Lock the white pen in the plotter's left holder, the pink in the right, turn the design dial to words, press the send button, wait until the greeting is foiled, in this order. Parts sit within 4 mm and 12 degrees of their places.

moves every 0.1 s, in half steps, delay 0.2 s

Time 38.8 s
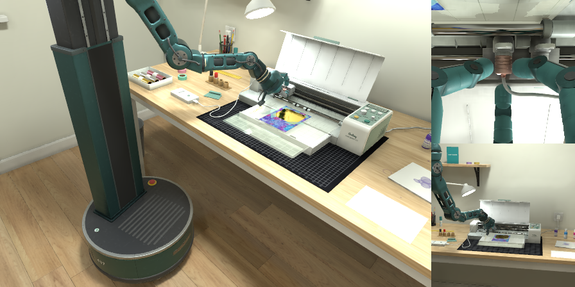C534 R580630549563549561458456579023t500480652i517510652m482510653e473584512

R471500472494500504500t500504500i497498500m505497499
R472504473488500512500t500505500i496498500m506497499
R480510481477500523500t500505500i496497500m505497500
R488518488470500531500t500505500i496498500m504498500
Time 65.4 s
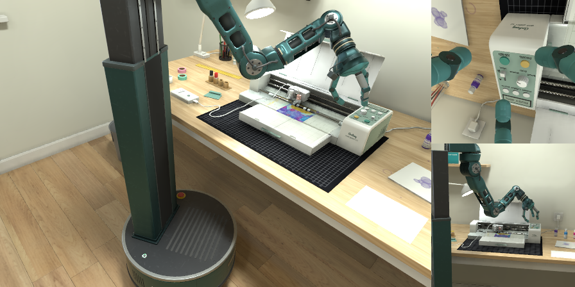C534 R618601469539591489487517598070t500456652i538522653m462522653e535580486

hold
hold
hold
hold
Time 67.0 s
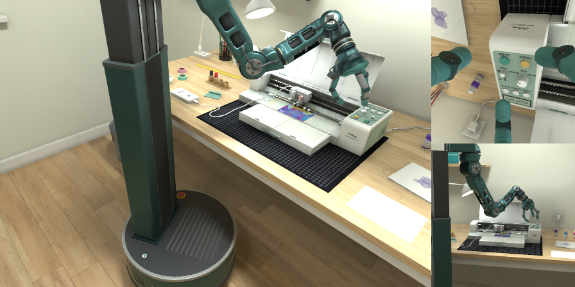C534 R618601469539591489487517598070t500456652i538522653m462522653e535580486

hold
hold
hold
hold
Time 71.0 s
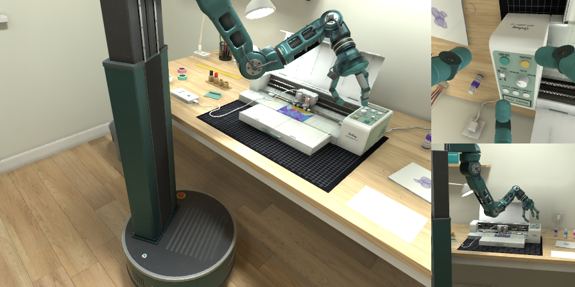C534 R618601469539591489487517598070t500456652i538522653m462522653e535580486

hold
hold
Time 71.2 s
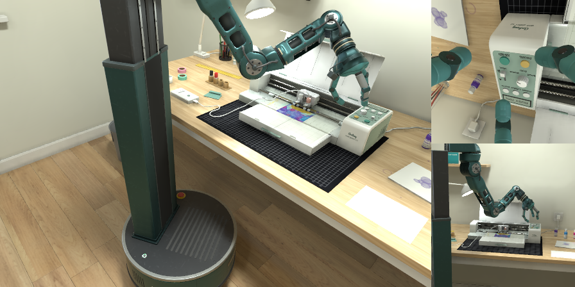C534 R618601469539591489487517598070t500456652i538522653m462522653e535580486

hold
hold
hold
hold
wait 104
done
